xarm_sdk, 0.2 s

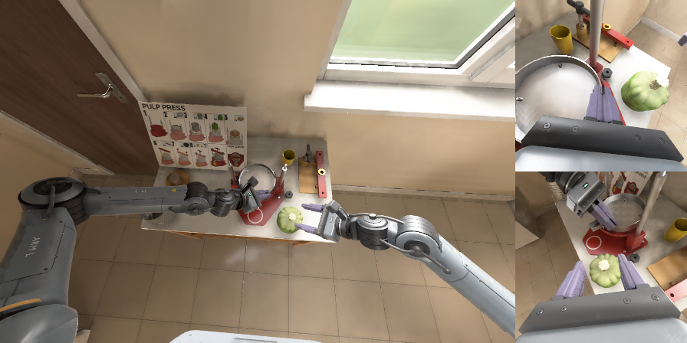R 343 -140 177, 26 70 -67, 94 -34 0, 60. L 431 -13 110, 37 -66 -66, -88 -48 0, 5. Base. Head 4 66. Camera 219 4 801, 41 3 -91, 7 -100 0
right.set_servo_cartesian([343.1, -139.8, 177.5, 179.6, -48.0, 70.4])
right.set_gripper_position(543)
left.set_servo_cartesian([431.1, -13.1, 110.0, -179.9, -49.1, -61.3])
left.set_gripper_position(44)
base.move(0.0, 0.0, 0.0)
head.move(4.0, 66.0)

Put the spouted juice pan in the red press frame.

right.set_servo_cartesian([343.3, -139.7, 177.5, 179.6, -48.0, 70.4])
left.set_servo_cartesian([431.1, -13.0, 109.0, -179.8, -49.0, -61.2])
left.set_gripper_position(162)
base.move(0.0, 0.1, 0.0)
